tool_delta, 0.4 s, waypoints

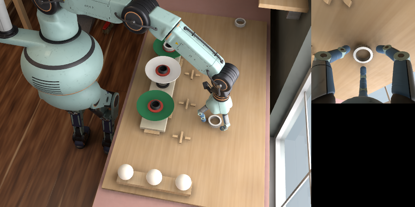R 223 1151 756, 0 100 0, 100 0 -1, 72, tips 0 -44 146, 38 22 146, -38 22 146. Base. Camera 1187, -1 81 59, 100 1 0

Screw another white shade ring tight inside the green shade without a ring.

R500501507500500500501t500500500i500500500m500500500
